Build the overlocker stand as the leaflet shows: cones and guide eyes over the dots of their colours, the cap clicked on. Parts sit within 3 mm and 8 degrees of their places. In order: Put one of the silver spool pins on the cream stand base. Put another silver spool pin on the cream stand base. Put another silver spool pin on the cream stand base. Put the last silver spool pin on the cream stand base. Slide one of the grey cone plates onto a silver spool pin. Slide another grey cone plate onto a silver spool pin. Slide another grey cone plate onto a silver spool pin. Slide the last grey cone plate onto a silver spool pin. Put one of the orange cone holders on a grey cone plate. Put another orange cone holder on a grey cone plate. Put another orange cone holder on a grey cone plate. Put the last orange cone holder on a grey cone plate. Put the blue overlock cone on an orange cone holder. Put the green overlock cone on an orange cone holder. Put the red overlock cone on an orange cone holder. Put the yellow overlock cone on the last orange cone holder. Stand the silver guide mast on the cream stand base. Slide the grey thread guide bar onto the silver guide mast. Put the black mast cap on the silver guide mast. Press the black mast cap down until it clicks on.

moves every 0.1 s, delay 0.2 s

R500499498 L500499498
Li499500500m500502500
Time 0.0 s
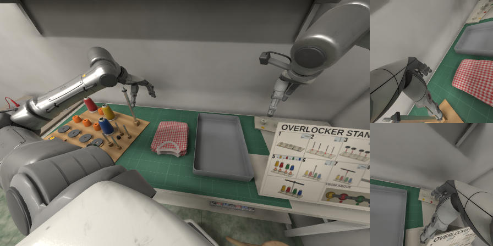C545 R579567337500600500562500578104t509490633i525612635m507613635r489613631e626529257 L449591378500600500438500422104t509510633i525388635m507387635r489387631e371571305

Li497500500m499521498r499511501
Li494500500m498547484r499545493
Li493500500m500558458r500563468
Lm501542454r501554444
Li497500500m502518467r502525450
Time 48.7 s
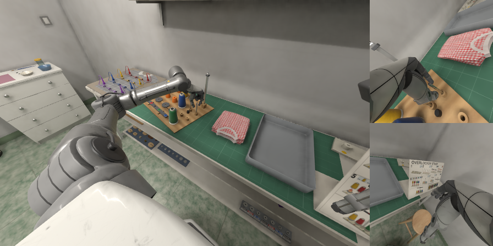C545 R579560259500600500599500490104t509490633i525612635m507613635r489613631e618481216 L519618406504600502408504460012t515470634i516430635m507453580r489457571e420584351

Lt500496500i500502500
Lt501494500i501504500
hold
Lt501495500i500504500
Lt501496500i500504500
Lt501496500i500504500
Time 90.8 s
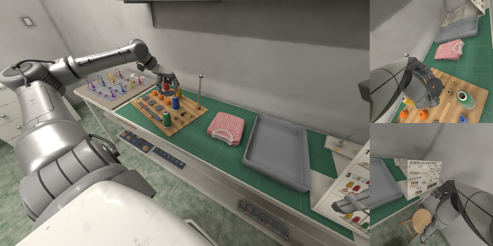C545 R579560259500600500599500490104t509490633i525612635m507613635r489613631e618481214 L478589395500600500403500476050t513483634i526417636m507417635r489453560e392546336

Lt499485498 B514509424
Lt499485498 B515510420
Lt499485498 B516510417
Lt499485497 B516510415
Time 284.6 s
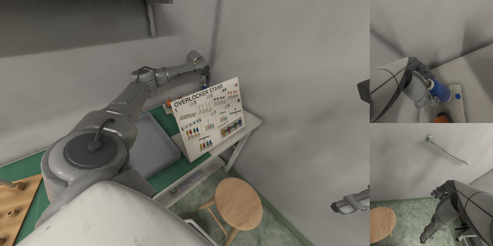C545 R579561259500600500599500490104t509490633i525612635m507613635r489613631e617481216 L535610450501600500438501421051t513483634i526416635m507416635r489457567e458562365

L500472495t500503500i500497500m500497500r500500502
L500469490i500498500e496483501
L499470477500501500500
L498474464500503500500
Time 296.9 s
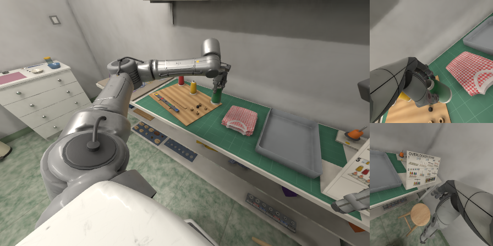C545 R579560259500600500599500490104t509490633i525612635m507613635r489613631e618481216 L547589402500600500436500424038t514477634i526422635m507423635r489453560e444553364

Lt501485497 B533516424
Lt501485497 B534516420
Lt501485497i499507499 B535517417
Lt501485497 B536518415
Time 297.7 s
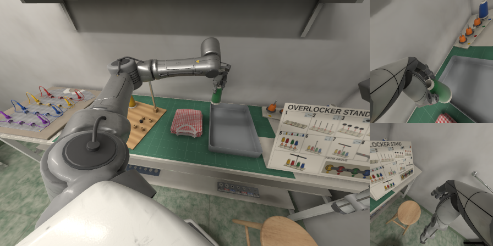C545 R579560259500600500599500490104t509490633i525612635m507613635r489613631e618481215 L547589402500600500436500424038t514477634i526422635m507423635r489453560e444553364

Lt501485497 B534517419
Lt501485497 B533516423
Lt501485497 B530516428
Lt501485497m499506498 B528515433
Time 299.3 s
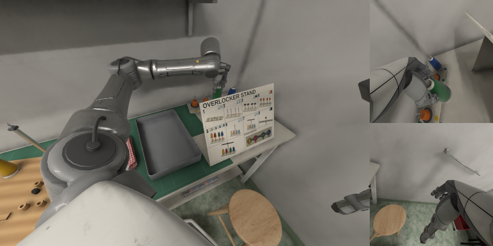C545 R579560259500600500599500490104t509490633i525612635m507613635r489613631e618480216 L547589402500600500436500424038t514477634i526422635m506423635r489453560e443553364

Lt500485497
Lt500485497
Lt500485497
Lt500485497
Lt500485497
Lt500485497m501506499
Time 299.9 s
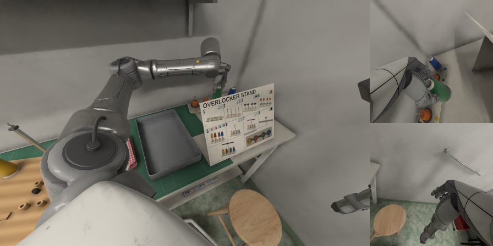C545 R579560259500600500599500490104t509490633i525612635m507613635r489613631e618481216 L547589402500600500436500424038t514477634i526422635m506423635r489453560e443553364

L502494501t500485497
L504487506t500485497
L510485517t500485497
L516489530500499500500t500485497
L522493541500498500500t500485497
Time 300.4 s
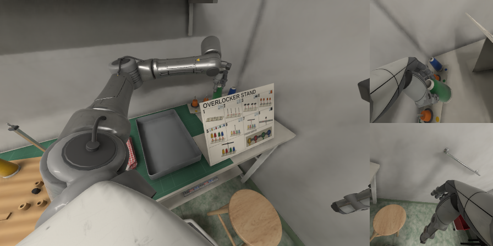C545 R579560259500600500599500490104t509490633i525612635m507613635r489613631e618481216 L548586404500600500436500424038t514477634i526422635m507423636r489453560e447551365

L525496547501498500500t500485497
L525498546501498500500t500485497
L522501541502498500500t500485497
L516507529t500485497
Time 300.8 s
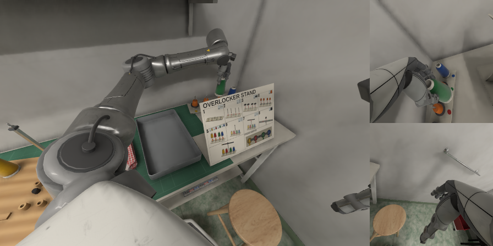C545 R579560259500600500599500490104t509490633i525612635m507613635r489613631e617480216 L557584422500600499437499422038t514477634i526422635m507423636r489453560e464551366

L509514517t500485497
L503513507t500485497
L500507502t500485497
L500502499t500485497
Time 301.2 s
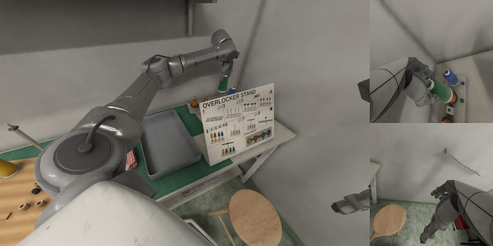C545 R579560259500600500599500490104t509490633i525612635m507613635r489613631e617480215 L562588433500600499438499421038t514477634i526422635m507423636r489453560e473553365

Lt500485497e503497500
Lt500485497
Lt500485497
Lt500485497
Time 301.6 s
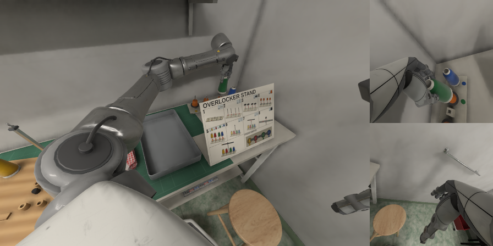C545 R579561259500600500599500490104t509490633i525612635m507613635r489613631e617480216 L563590433500600500438500421038t514477634i526422635m507423636r489453560e473553365

L500502499t500485497m499507498
L500508499t500485497
L500516498501500500500t500485497
L501523499502500501500t500485497
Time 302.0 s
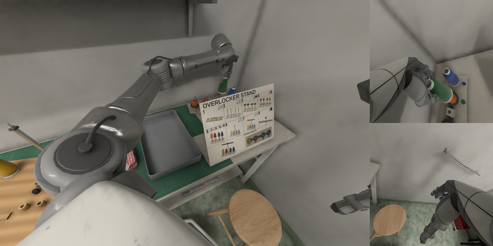C545 R579561259500600500599500490104t509490633i525612635m507613635r489613631e617481216 L563591434500600500438500421038t514477634i526422635m507423636r489453560e473554365

L501528499t500485497
L500530499t500485497
L499526498t500485497
L499519498t500485497
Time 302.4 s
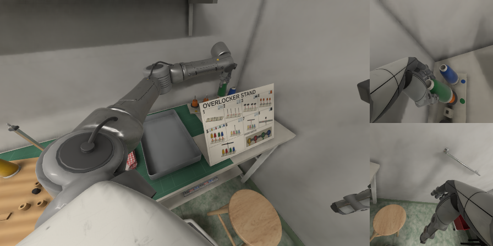C545 R579561259500600500599500490104t509490633i525612635m507613635r489613631e617481216 L563601434499600502438501421038t514477634i526422635m506423636r489453560e473560365

L500511498t500485497
Lt500485497
Lt500485497
Lt500485497
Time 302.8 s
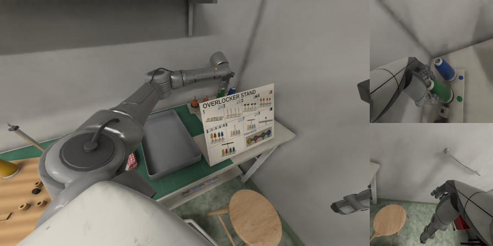C545 R579561259500600500599500490104t509490633i525612635m507613635r489613631e617480216 L563609434499600502438501421038t514477634i526422635m506423636r489453560e473564364

Lt500485497
L500499499t500485497
Lt500485497
Lt500485497
Lt500485497
Lt500485497
L499500499t500487498i499507499m500506498
L499501499t500494499i499503499m500503499
L499502499t500500499i500499500m500499500
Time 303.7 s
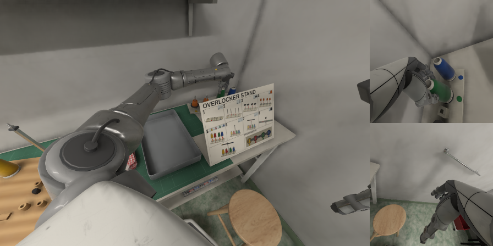C545 R579561259500600500599500490104t509490633i525612635m507613635r489613631e617481216 L563609434499600502438501421038t514477634i526422635m506423636r489453560e473564364

L500501498t500501500
Li500499500m500499500
Li500499500m500499500
Lt500501500i500498500m500498500
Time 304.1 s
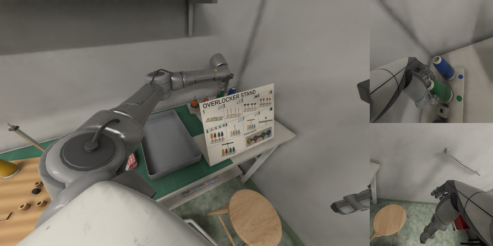C545 R579561259500600500599500490104t509490633i525612635m507613635r489613631e617480216 L563610434499600502438501421041t514479634i526421635m507422636r489453560e473564364

Lt499505500i500496500m500494500r500501502
Lt499504500i500496500m500495500r500502505
Lt500502500r500503507
Lr500502507
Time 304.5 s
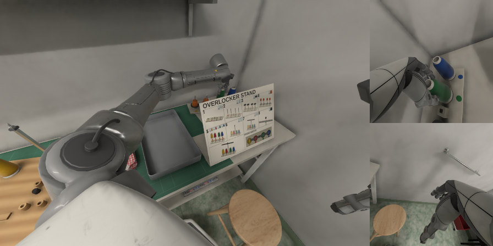C545 R579561259500600500599500490104t509490633i525612635m507613635r489613631e617481216 L563611434499600502438501421049t513482634i526417635m507417636r489454562e473564364

L499493499r500501505
L499485499r500500504
L499476497t500503500i499497500m500497500
L498471494
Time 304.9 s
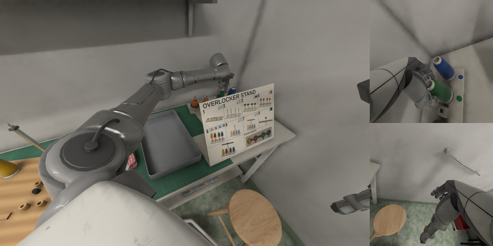C545 R579561259500600500599500490104t509490633i525612635m507613635r489613631e617481216 L563608434499600502438501421050t513482634i526416635m507416636r489456570e473563364

L494469485500501500500
L489470474500503500500i500499500e477484503
L484473464500505500500
L481475458500506500500
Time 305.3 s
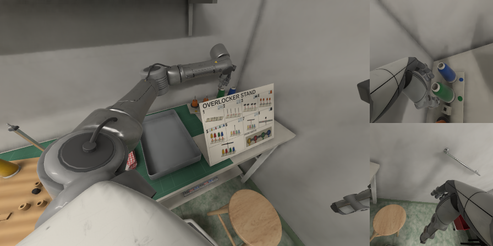C545 R579561259500600500599500490104t509490633i525612635m507613635r489613631e617480215 L561596428499600503437501422055t513485634i525413635m507413636r489456571e466557365

L479477455499507500500
L480479453499508501500
L480480453499508501500
L480481453499508501500
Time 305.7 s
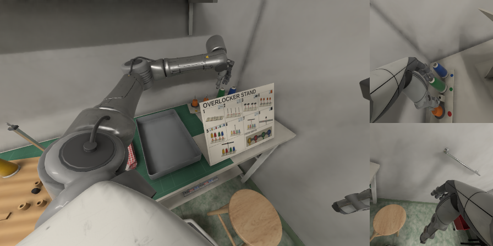C545 R579560259500600500599500490104t509490633i525612635m507613635r489613631e618480215 L553586411500600504430502429056t513485634i525413635m507413636r489456571e451552365

L479481452498508500500
L479481452498508500500e471483493
L481483455499508500500e476484493
L484487460499507501500
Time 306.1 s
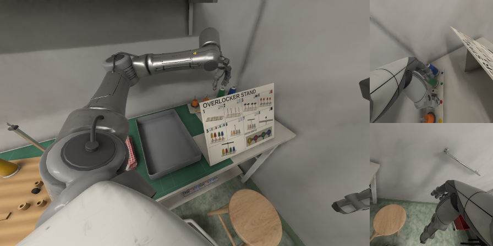C545 R579560259500600500599500490104t509490633i525612635m507613635r489613631e618480215 L545579392500600504422502437056t513485634i525413635m507413636r489456571e438547363

L488495470498505501500
L492503480
L496506488
hold
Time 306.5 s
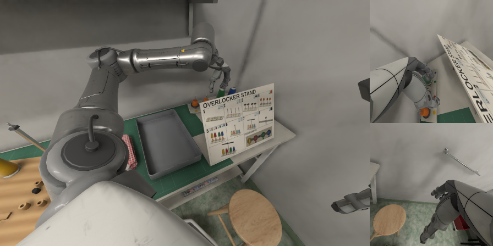C545 R579560259500600500599500490104t509490633i525612635m507613635r489613631e618481216 L539576379500600503418502443056t513485634i525413635m507413636r489456571e431544361

L500500498500500500500
hold
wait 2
B498501503
B493502511
